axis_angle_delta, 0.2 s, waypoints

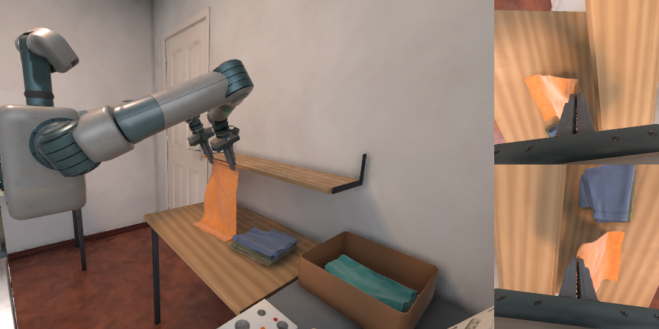R 718 -128 341, 43 3 -90, -90 12 -43, 3. L 741 57 341, 41 -15 -90, 90 -12 43, 3. Base. Camera -67 -921 564, 73 66 -19, 67 -74 4

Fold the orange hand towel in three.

right position: 1.4 -0.2 3.5; rotation: 0.12 -0.99 -0.03 0.7; gripper: 0.4
left position: 1.3 -0.1 3.5; rotation: 0.13 -0.98 0.11 0.7; gripper: 0.4
base: 0.0 0.0 0.0
